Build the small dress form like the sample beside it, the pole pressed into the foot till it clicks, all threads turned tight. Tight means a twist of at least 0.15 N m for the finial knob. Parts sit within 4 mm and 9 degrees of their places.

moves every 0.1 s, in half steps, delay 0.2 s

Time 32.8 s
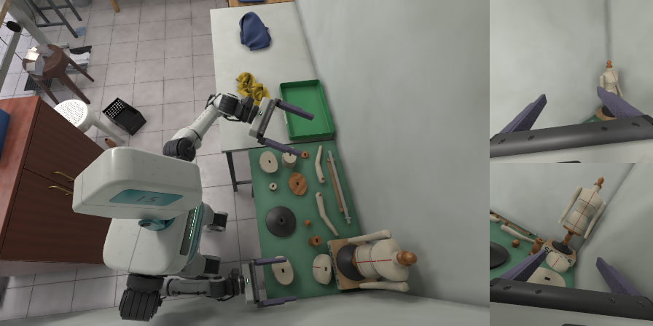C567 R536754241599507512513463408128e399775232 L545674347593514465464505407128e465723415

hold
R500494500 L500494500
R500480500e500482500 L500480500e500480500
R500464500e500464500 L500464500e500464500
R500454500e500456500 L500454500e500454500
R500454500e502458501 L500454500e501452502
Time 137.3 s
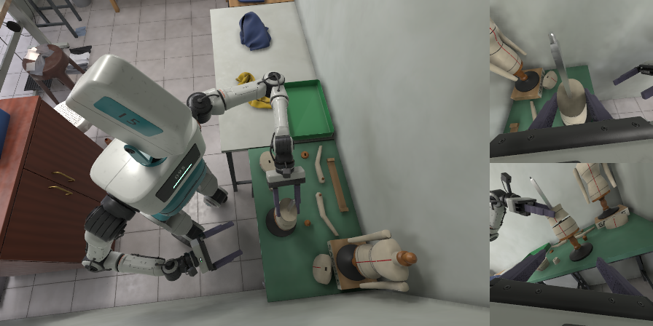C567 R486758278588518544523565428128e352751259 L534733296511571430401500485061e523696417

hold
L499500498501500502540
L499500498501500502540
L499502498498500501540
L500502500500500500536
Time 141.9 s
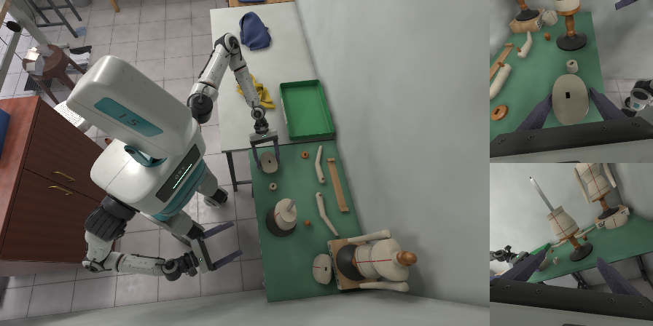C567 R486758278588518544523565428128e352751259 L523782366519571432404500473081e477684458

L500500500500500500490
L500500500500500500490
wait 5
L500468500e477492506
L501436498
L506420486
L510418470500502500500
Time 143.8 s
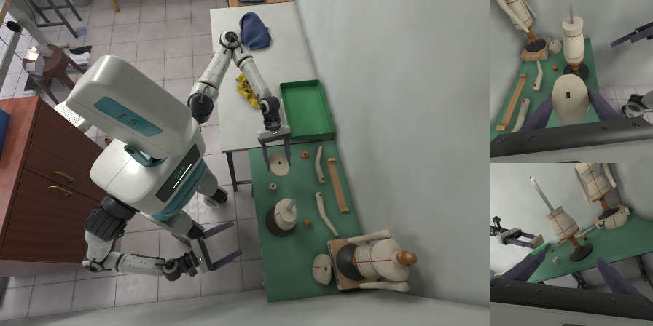C567 R486758278588518544523565428128e352751259 L531742346516572432403499477080e485682455

L525420441498504499500
L525420439500504500500
L525422439
Re499500498 L525424441500502500500e568500440
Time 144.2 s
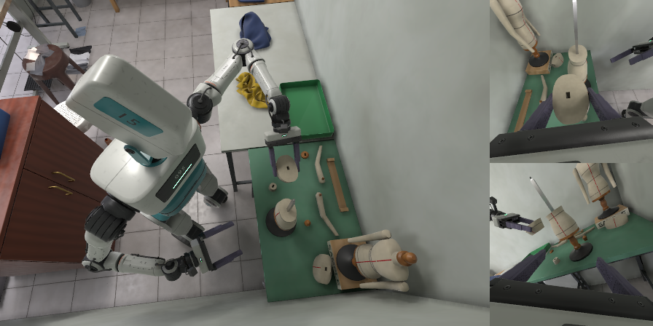C567 R486758278588518544523565428128e352751259 L537725333514572432402500480080e501686446

L525422441499504498500
L525422441499504498500
L525422439498504501500
L522428444
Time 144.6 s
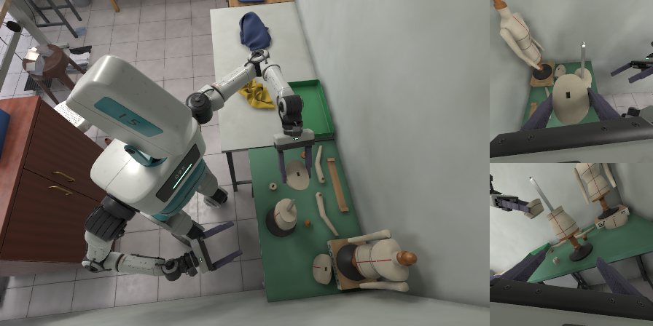C567 R486758278588518544523565428128e352751259 L543708320512572432401500483080e515685431

L514454467499502498500
L506484490499500498500
hold
hold
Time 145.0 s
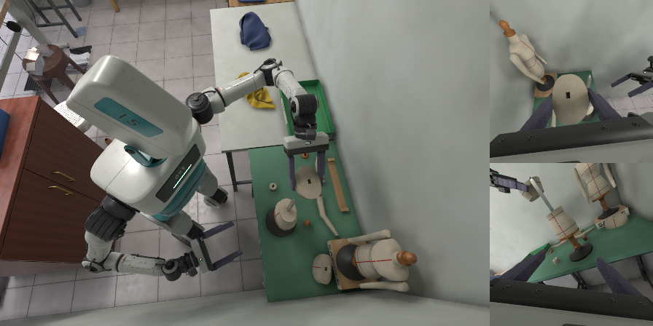C567 R486758278588518544523565428128e352751259 L546696310510572431401500485080e522682421

hold
hold
L491466490
L482436480
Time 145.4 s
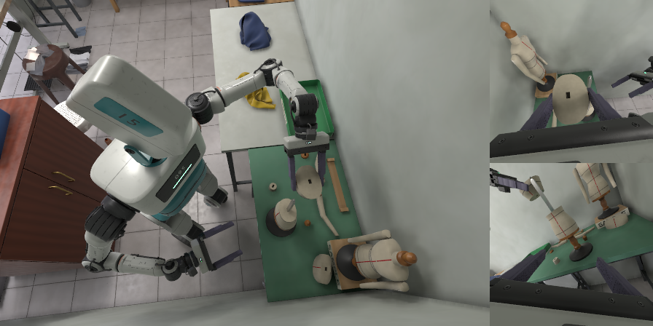C567 R486758278588518544523565428128e352751259 L546696311511572431401500484080e522683421

L471436469
L462454461499500498500e512466461
L459476455
L458494454
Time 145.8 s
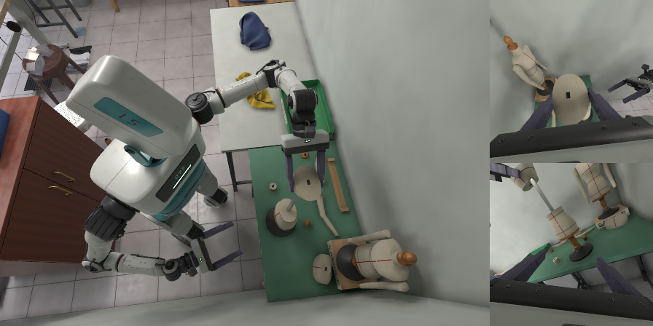C567 R486758278588518544523565428128e352751259 L540683303511572431401500484080e525676413

L467510463
L477516477
L489520491
L497524497
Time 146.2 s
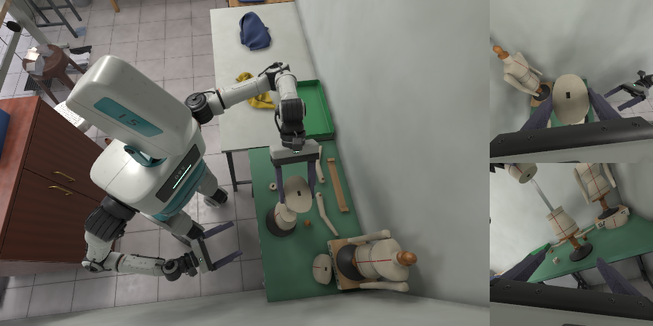C567 R486758278588518544523565428128e352751259 L534685296511571431401500484080e527675408

L500526500
L501522502
L501514502
hold
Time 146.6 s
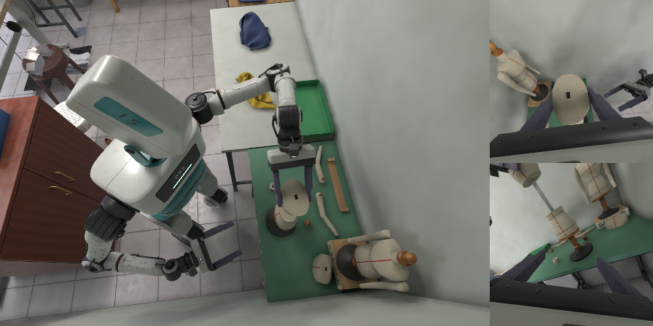C567 R486758278588518544523565428128e352751259 L533690296511571431401500484080e527677409

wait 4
L500498500
hold
hold
hold
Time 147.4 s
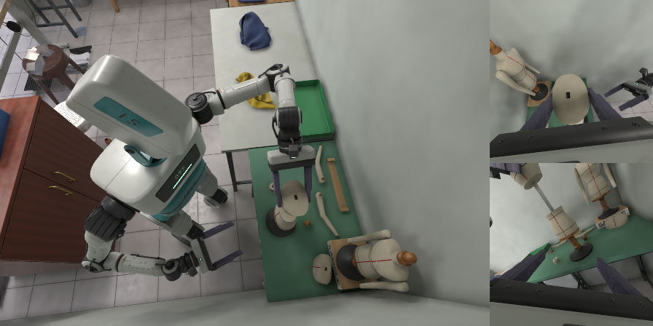C567 R486758278588518544523565428128e352751259 L533690296511571431401500485080e527677409

L501534502
L501570502
L500584500498500501500
L500582500
L500582500
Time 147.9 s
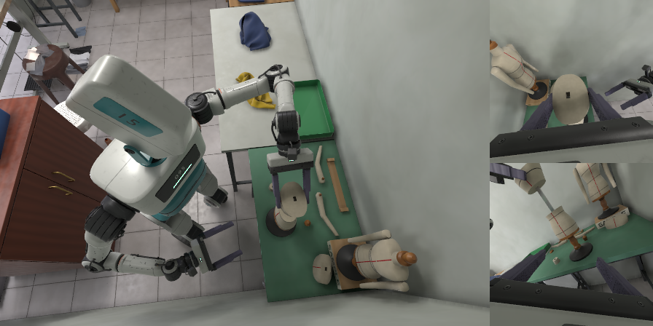C567 R486758278588518544523565428128e352751259 L533700296511571431401500484080e526683412

L500578500e494522514
L500562500
L500542500
L500522500
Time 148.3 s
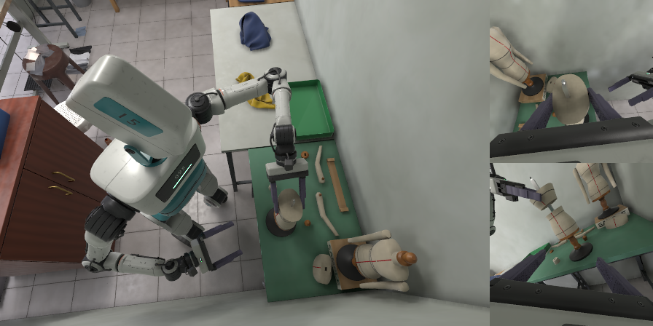C567 R486758278588518544523565428128e352751259 L533719296511571430401500484080e524688416

hold
L500500500
hold
L500500500500500500532
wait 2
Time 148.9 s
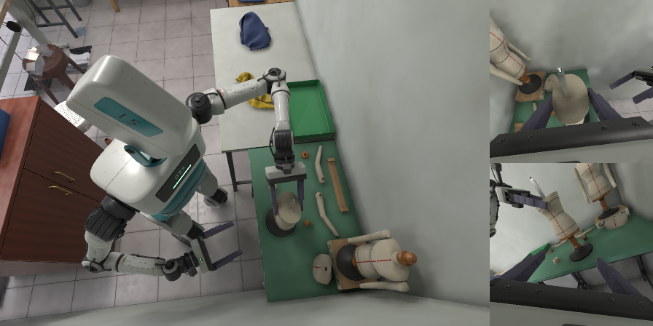C567 R486758278588518544523565428128e352751259 L533721296511571430401500484080e524689416

hold
hold
hold
R507500496498500501500 L499498502
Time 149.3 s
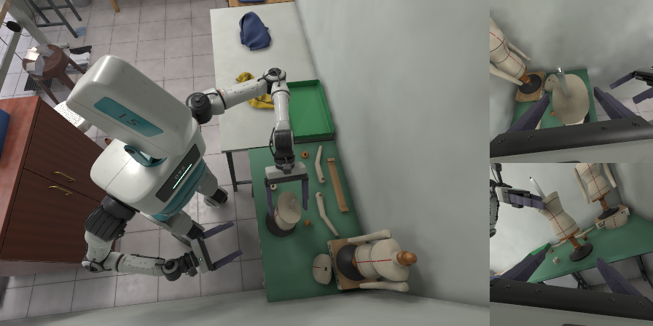C567 R486758278588518544523565428128e352751259 L533721296511571430401500484112e524689416

R540504479486502508500e544516478 L497482518
R574506461473506514500e585528464 L496464537
R594506451467508517500e611532465 L497452549
R599506452467508517500 L498446554
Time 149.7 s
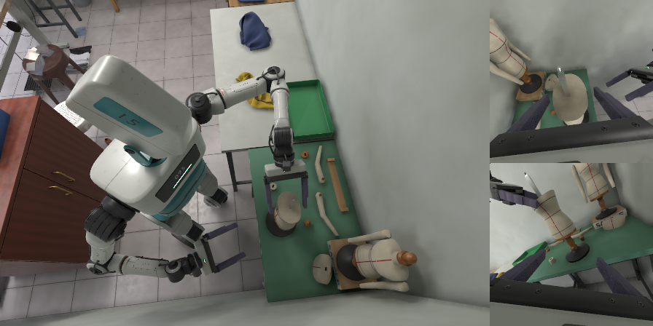C567 R497759273587530539517556419128e362754255 L533716301511571430401500484112e523688420

R601506453467510517500 L503442557500502500500
R602508455467510515500 L509436562500504500500
R603512459469508515500 L512434565
R602514463471506514500 L510438559
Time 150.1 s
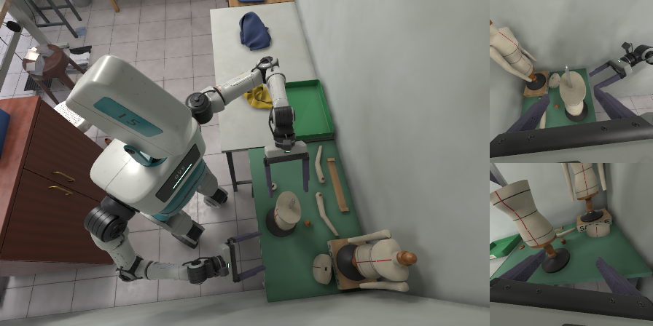C567 R519761263585548524506536407128e390758250 L534703314510571430401500486112e517684429

R602518465472506512500 L508462535
R603524467472506510500 L503488512
R602530470474506509500
R602532472475506509500
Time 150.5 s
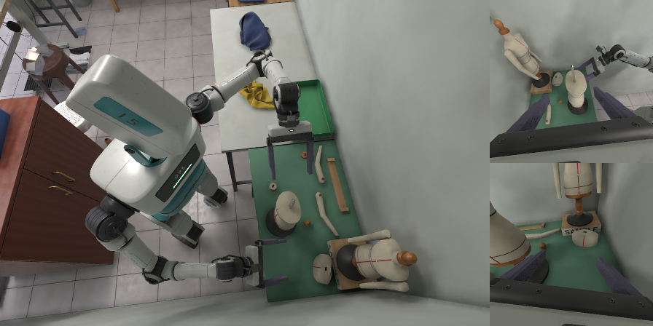C567 R542765255581559509499516401128e415753249 L535696321510571430401500486112e514683433

R601538474477504506500
R592540479481504505500
R554528487488502503500
L500500500500502500500
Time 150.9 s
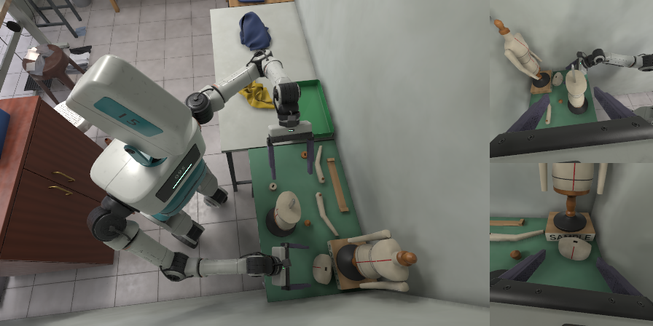C567 R563772250578563497495501400128e435744253 L535696321510571430401500486112e514683433

R498504501 L498500501
hold
hold
hold
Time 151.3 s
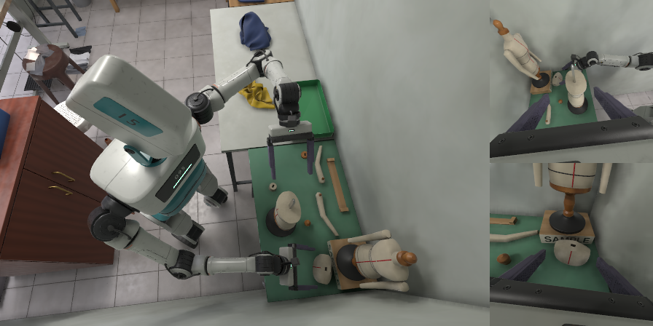C567 R563773250578563496495500400128e437743253 L535696321510571430401500487112e514683433

R500502500
hold
R502502501
hold
R500500500
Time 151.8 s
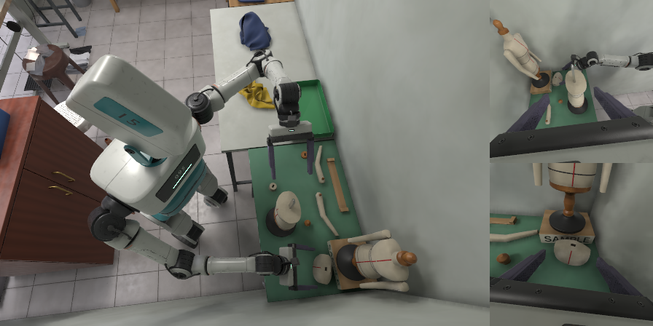C567 R563773250578563496495500400128e437743253 L535696321510571430401500487112e514683433

hold
R512510497
R534526495e528478503
R548536495e541464505
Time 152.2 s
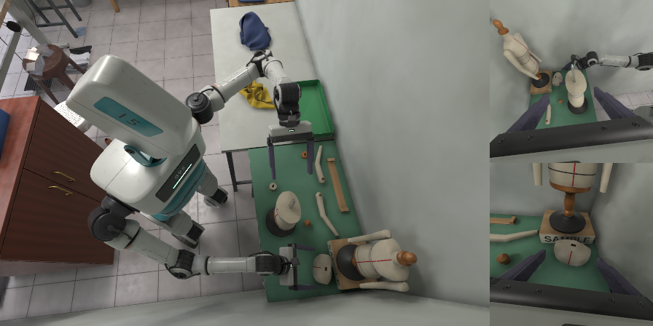C567 R565775250578563496495500400128e438742254 L535696321510571430401500487112e514683433

R550540494e547456512
R545536498e547452514
R537530498e544454517
R524518497
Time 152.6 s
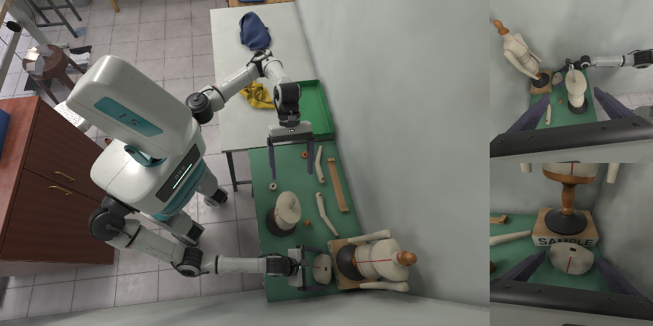C567 R576783249578563496495500400128e448733256 L535696321510571430401500487112e514683433

hold
R502500499
hold
R500502500500500500460
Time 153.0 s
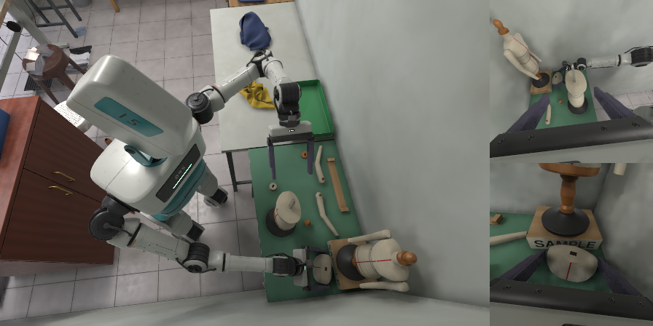C567 R578785249578563496495500400128e452729258 L535696321510571430401500487112e514683433

R500500500500500500460
R500500500500500500460
hold
R500500500500500500460
R500500500500500500490
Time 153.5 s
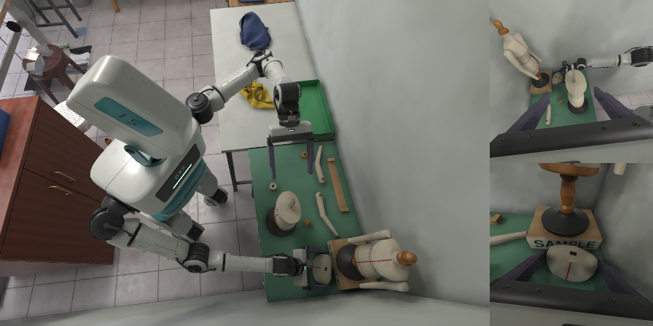C567 R578785249578563496495500400115e452728258 L535696321510571430401500487112e514683433

R500500500500500500490
R500500500500500500490
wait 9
R498464501 L519488493
R496434501501500502500 L536478488500502500500
R484436502504496513500 L526484491
R469454509505492526500 L510494497
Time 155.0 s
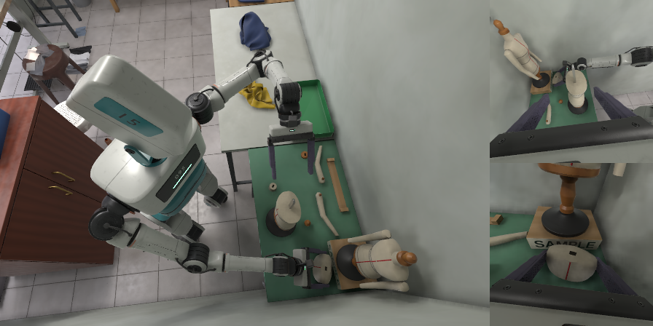C567 R577777249577563496495500400115e450729255 L539694320509571430401500487112e516683430

R456470514507488531500 L502498499500500500500
R447486517509488533500 L500500500
R438494517511486532500
R429494520511482532500
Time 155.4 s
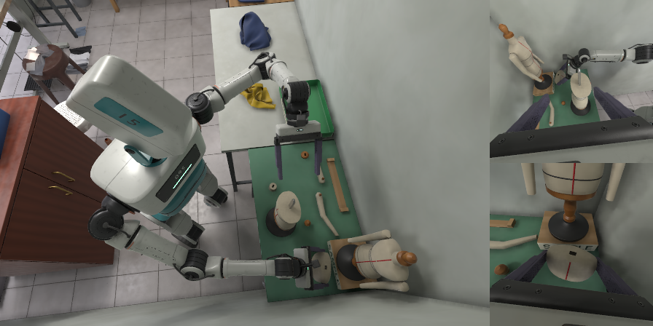C567 R569771251562578505502505400115e452724251 L540693319508571430401500488112e517682429

R414492526512480530500
R402494529515478523500
R395494533513476511500e443548466
R394494536513476501500e424562467
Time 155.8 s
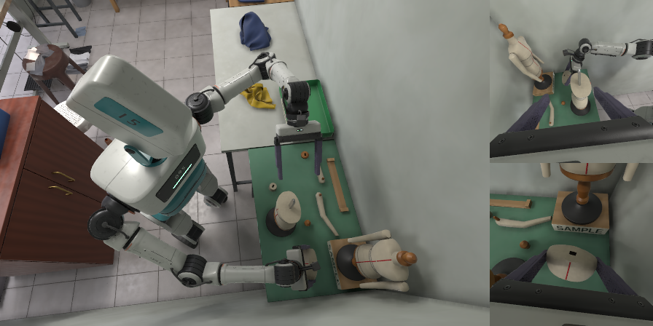C567 R551769256544588519514514402115e448725244 L540693319508571430401500488112e517683429

R397494539510476491500e410566469
R399492540507476481500e399564472
R404490541506478476500e388560479
R408488542503480472500
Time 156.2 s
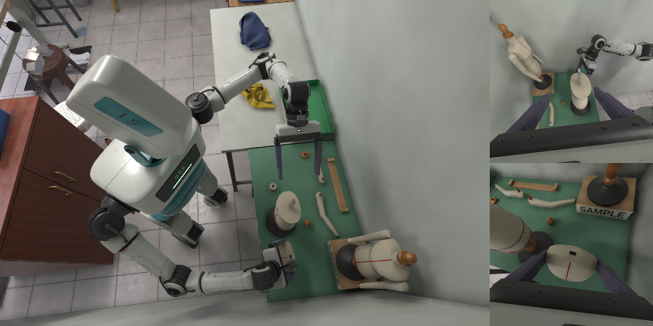C567 R531767263544585531529519406115e428739237 L540693319508571430401500488112e517683429

R414486542500480469500
R420486541499480467500
R425486537499482467500
R433486535497486468500
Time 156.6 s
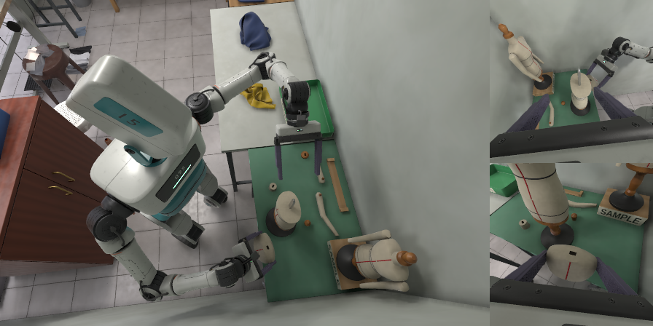C567 R511764272556573538546511412115e403748235 L540693319508571430401500488112e517682429

R459490524499490480500
R486496508
hold
hold
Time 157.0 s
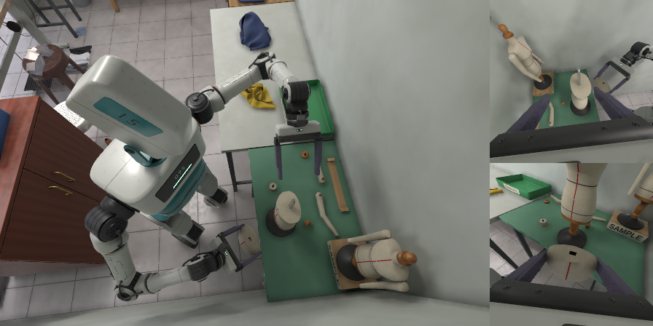C567 R500762277565563543555500417115e388749235 L540693319508571430401500488112e517682429

B500500499
B500500491
B500500477
R499500498 L499500498 B500500461
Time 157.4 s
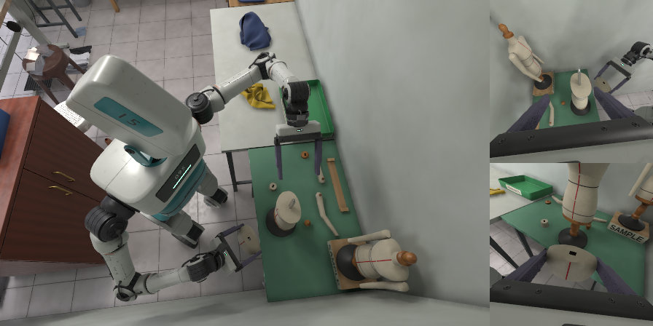C567 R499762277565563542554500416115e387749235 L540693318508571430401500489112e517682428

B500500447
R498500499500502500500 L499500496 B500500438
B500500433
B500500432
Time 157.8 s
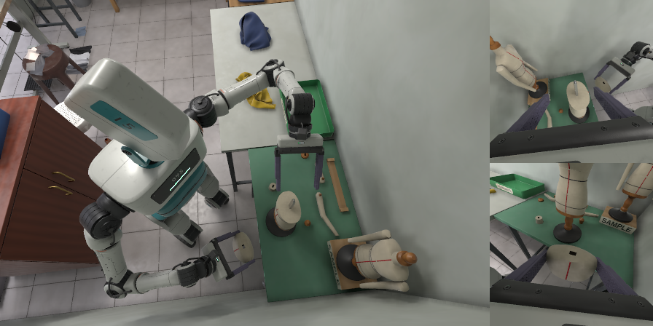C567 R491762266570563534543500410115e372749240 L536693302499571430400500501112e530682411

B500500436
B500500445
B500500457
B500500471
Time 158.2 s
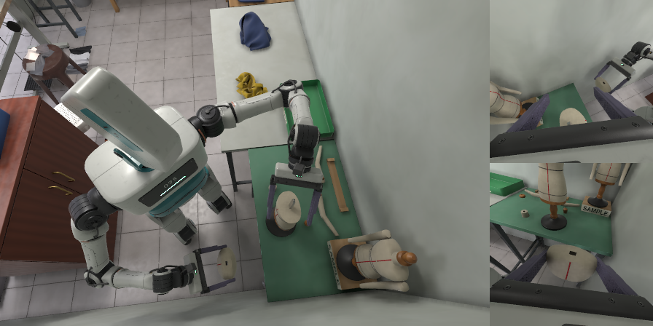C567 R474762252576563519524500403115e353749250 L526693278485571431402500521112e541682387

L501500504 B500500487
R502500501
hold
hold
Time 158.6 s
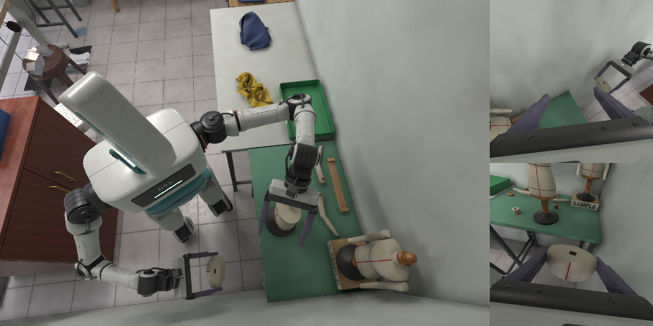C567 R468762247577563513517500401115e349749253 L521693270480571433404500528112e544682380

L500500500
hold
hold
R520468521 L488486539500498500500
R541438543 L475474575500496500500
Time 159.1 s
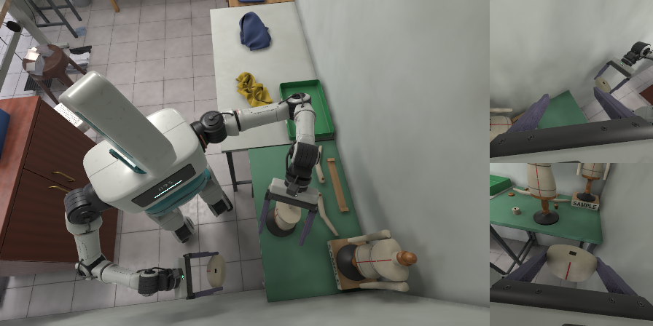C567 R468762248577563513517500401115e349749253 L522693270480571432404500528112e544682381

R548426555498498501500 L474466592500496500500
R548426555 L473468590500496500500
R548428553502498499500 L471470589500496500500
R550430555502496499500 L471470591
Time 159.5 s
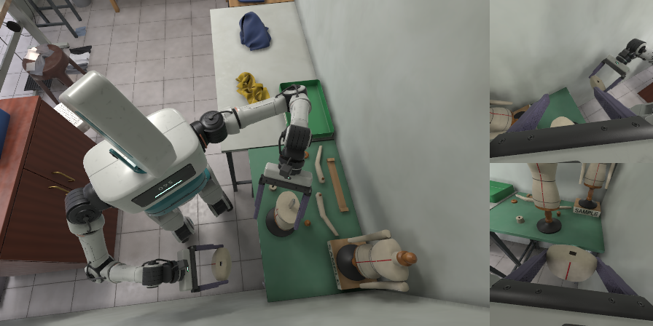C567 R477750257577563513518499402115e365749248 L517687286482571432403500525112e539682395

R551430556 L471468591502498501500
R550430555500498500500e607474495 L471468591502496501500
R550432555500498500500e604468502 L471468591500496500500
R551434558499496498500e599460506 L471468591500496500500
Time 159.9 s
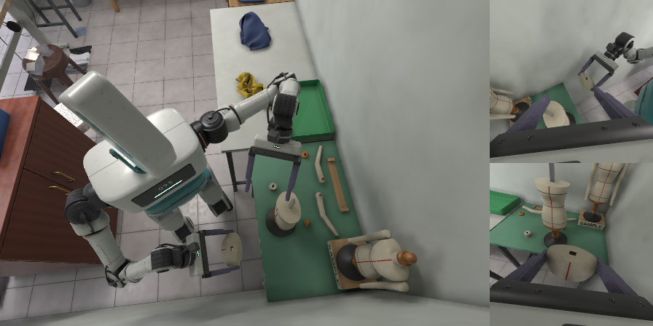C567 R487734269576563515519500402115e388745246 L510681305485571431402500522112e532683408

R553434558e596454511 L471468591
R555436557502496499500e592450516 L474472584502498501500
R556436559500496500500e583434506 L483482552
R556438559499496498500e569422495
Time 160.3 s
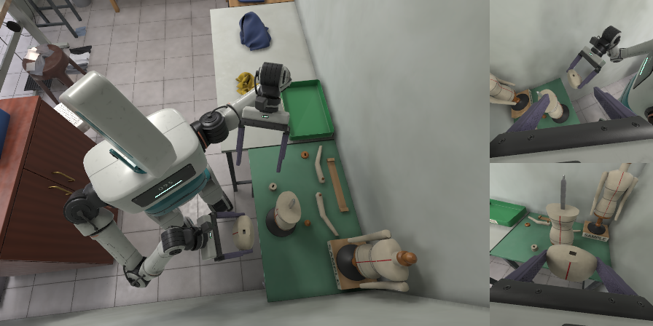C567 R500718283576563517522500402115e410735248 L503673327487571430402500518112e525686416

R557440557499494498500e560414492
R559442556502492499500e552410492
R564446557501492498500e546402493 L500500500500500500500
R564452553501490498500e536404496
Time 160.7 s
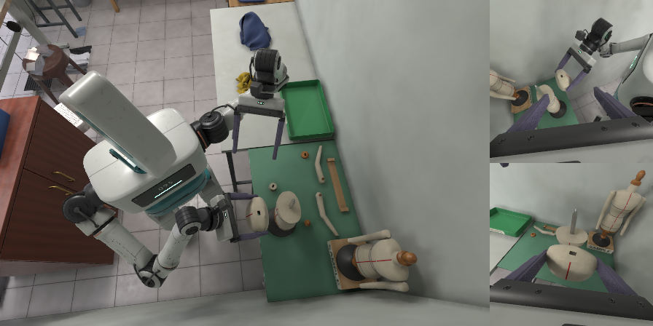C567 R511706294575563519525500403115e424716247 L503673329487571431402500518112e525686417

R542470530e521440500
Re504480499 L500498500
hold
R499500498
